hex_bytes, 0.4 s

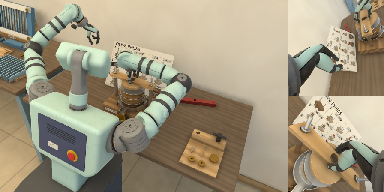R -29 710 1036, 0 100 0, 46 0 89, 40, tips 12 15 104, 19 67 105, 4 67 105. L -261 601 1237, -1 100 -1, -98 -1 -22, 6, tips 13 -26 104, 13 -53 105, 6 -36 62. Base. Camera 1720, 3 62 78, 100 -5 0

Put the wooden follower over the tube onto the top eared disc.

7FC7F9878800800800B12800800800800800800800800800800800800800800800EA4800800800800800800800800800800800800
